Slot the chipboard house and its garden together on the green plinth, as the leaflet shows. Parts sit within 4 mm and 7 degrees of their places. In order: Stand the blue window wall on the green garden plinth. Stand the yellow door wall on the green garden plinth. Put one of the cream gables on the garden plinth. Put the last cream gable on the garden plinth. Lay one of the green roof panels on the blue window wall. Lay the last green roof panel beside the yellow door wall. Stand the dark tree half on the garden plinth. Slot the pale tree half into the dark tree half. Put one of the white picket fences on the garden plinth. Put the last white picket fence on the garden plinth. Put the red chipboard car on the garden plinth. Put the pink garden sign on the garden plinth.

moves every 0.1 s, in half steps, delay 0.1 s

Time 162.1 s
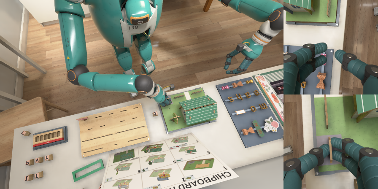C569 R527669308549587503520492402000t500492645i512506646m488506646e426631324 L597644336468591472474520594011t500515645i512487647m488487647e604616422

R500506500
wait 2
R500500500t500508497i500494498m500493498
Rt500499500i500499500m500499500
R500498500t500498500i500501500m500501500
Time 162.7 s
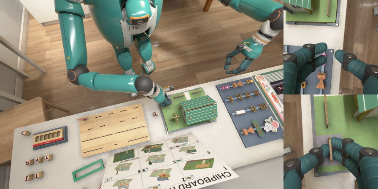C569 R527670308549587503520492402000t500492645i512507646m488507646e426632325 L597644336468591472474520594011t500515645i512487647m488487647e604616422

Rt500497500i500503500m500503500
R500500500t500497499i500504499m500504499
R500496500t500494500i500507500m500507500
R498482500t500495500
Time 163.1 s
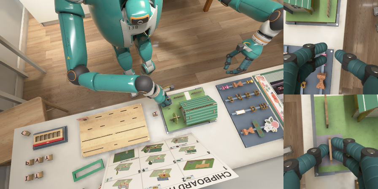C569 R527670308549587503520492402005t500488645i512510646m488510646e426631324 L597644336468591472474520594011t500515645i512487647m488487647e604616422

R492466497i500505501
R465462490m500503500
R436468485500500498500t500499501
R410478479m500501500
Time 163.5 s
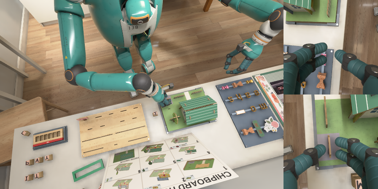C569 R524664307549587503520491402015t500484645i512515647m488515647e423629323 L597644336468590472474521594011t500515645i512487647m488487647e604616422

R398488477501500496500
R394494476
R396494477500498498500
R397494475500498498500
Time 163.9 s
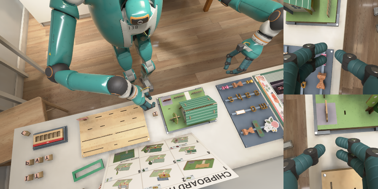C569 R499660301552586503520491402016t500483646i512515647m488516647e398626327 L597644336468590472474521594011t500515645i512487647m488487647e604616422

R395494474500500498500
R395494474500500498500
R394494476500500498500
R395494474501500496500
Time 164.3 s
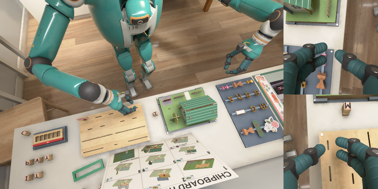C569 R476659296553585503520491403016t500483646i512515647m488516647e380619335 L597644336468590472474521594011t500515645i512487647m488487647e604616422

R395492474
R395494474500500498500
R397494475500500498500
R394494476500500498500
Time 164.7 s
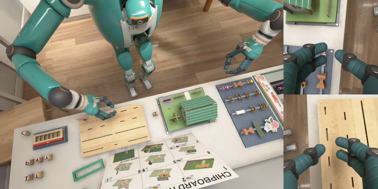C569 R453657290555583503520490403016t500483646i512515647m488516647e367612343 L597644336468590472474521594011t500515645i512487647m488487647e604616422

R394494476500500498500
R397494475e471474526
R399496475500500498500e478478521
R410504479e485488516
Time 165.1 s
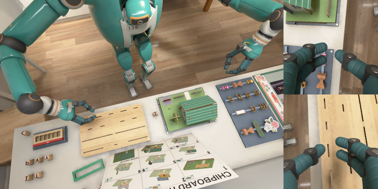C569 R433656285557582504520490403016t500483646i512515647m488516647e362608348 L597644336468590472474521594011t500515645i512487647m488487647e604616422

R428514484
R459528491500500500500
R487534496
R500536500
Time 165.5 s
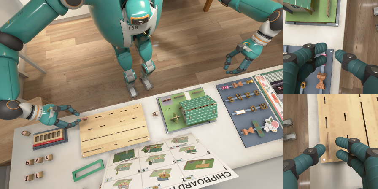C569 R417659282558581504520490403016t500483646i512515647m488516647e360609351 L597644336468590472474521594011t500515645i512487647m488487647e604616422

R502528500
R500516500
hold
hold
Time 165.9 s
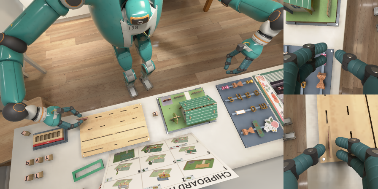C569 R417664282558581504520490403016t500483646i512515647m488516647e361611351 L597644336468591472474521594011t500515645i512487647m488487647e604616422

hold
R502502500t500506500i500495500m500495500
R502506500
Rt500506500i500494500m500495500
Rt500506500i500494500m500495500
Rt500506500i500494500m500495500
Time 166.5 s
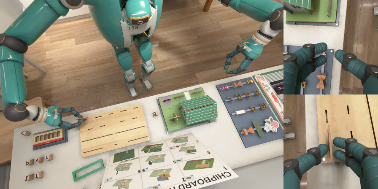C569 R417665282558581504520490403006t500488646i512511647m488512647e361612351 L597644336468591472474520594011t500515645i512487647m488487647e604616422

Rt500505500i500494500m500495500
Rt500502499i500498499m500499499
R500498502t500508496i500494497m500495498
R500488500t500514492i500490494m500490495
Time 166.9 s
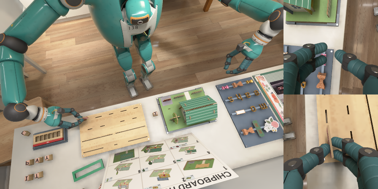C569 R417665282558581504520490403000t500491647i512508648m488509647e361611351 L597644336468591472474521594011t500515645i512487647m488487647e604616422

R500474500t500518490i500486493m500487494
R506456501m500487494
R518446503
R548454506t500516492
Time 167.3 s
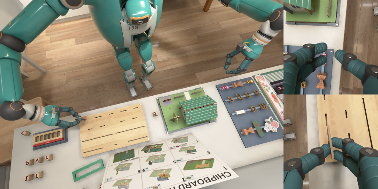C569 R418658282558582503520490403000t500493645i512507647m488508646e359607351 L597644336468591472474521594011t500515645i512487647m488487647e604616422

R580468509
R597484512
R601494513
R603500513500498498500
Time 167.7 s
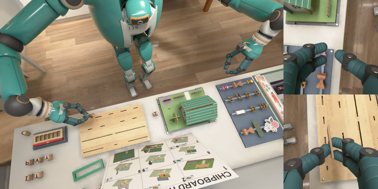C569 R433652284557582503520490403000t500493645i512507647m488508646e362607347 L597644336468591472474520594011t500515645i512487647m488487647e604616422

R605500514
R605500514
R603500513
R603500513
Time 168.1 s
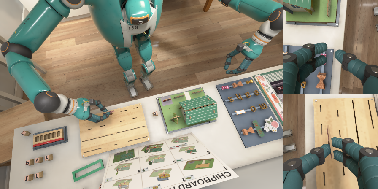C569 R459652287558582504521490403000t500493645i512507647m488508646e374613337 L597644336468591472474520594011t500515645i512487647m488487647e604616422

R603500513
R603500513
R603500513
R604500511
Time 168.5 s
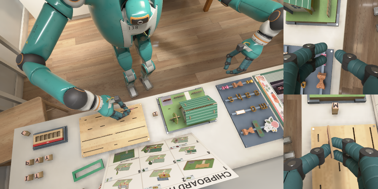C569 R479652290558581504521490403000t500493645i512507647m488508646e384618330 L597644336468591472474520594011t500515645i512487647m488487647e604616422

R604500511
R603500513
R603500513
R601500513
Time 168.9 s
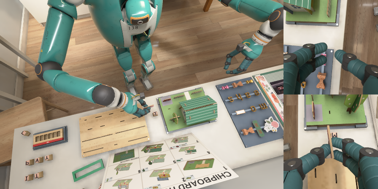C569 R505652293558581504521490403000t500493645i512507647m488508646e407622322 L597644336468591472474520594011t500515645i512487647m488487647e604616422

R597504512
R579520511
R558536508
R530538503
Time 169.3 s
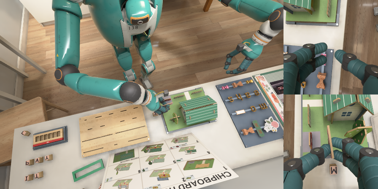C569 R523654295558582504521490403000t500493645i512507647m488508646e421624320 L597644336468591472474520594011t500515645i512487647m488487647e604616422

R508530501
R498518500
hold
R500500500
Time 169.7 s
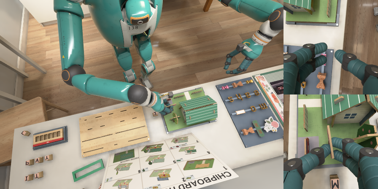C569 R527660296558581504521490403000t500493645i512507647m488508646e424627321 L597644336468591472474520594011t500515645i512487647m488487647e604616422

hold
R500500500502502500500
R500504502502508500500
R501506504500512500500
R501508504500510500500
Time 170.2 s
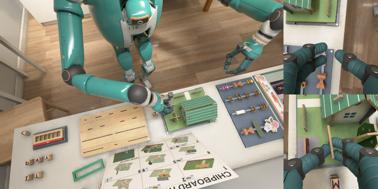C569 R527661296558581502517491402000t500493645i512507647m488508646e423628322 L597644336468591472474520594011t500515645i512487647m488487647e604616422

R500510502
R500510500
R500510500
R500510500
